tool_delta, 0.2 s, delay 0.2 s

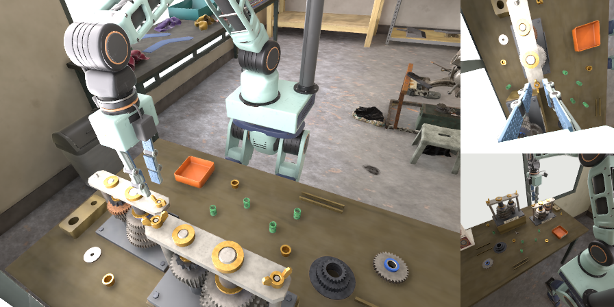R -201 408 413, 0 100 0, 45 0 89, 29. Base. Camera 649, -5 64 77, 100 7 0

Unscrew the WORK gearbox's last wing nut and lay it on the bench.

R486496499500499505500 B500500500
